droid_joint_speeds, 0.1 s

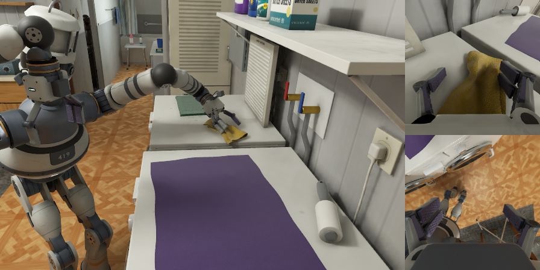R joints 170 26 77 82 -44 -108 38, 370 -120 1063, 0 0 -100, 34 -94 0, 120. L joints 147 14 -73 103 119 -90 63, 453 550 879, 87 -4 -49, 1 -100 9, 106. Torso joints 351. Camera 1033 -398 1375, -55 71 -44, 78 62 3

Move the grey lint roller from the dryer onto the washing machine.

[0.00, 0.00, 0.00, 0.00, 0.00, 0.00, 0.00, 0.00, 0.00, 0.00, 0.00, 0.00, 0.00, 0.00, 0.00, 0.00, 0.000]
